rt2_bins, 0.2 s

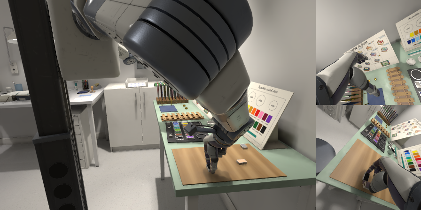R 365 -289 37, 0 -1 -100, 32 95 -1, 13, tips 15 28 124, 15 68 125, 6 43 68, -10 40 61, -21 39 55. L 569 258 348, 0 0 -100, -100 0 0, 96, tips 15 12 123, 21 -106 124, 4 -106 125, -13 -107 122, -28 -104 102. Base. Camera 36 -726 398, 32 91 -28, 94 -34 -3

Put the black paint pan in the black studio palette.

0 129 145 134 128 129 101 255 128 128 128 128 128 128 128 128 127 128 128 126 128 128 127 128 128 128 128 128 128 0 128 128 128 128 128 128 128 128 128 128 128 128 128 128 128 128 128 128
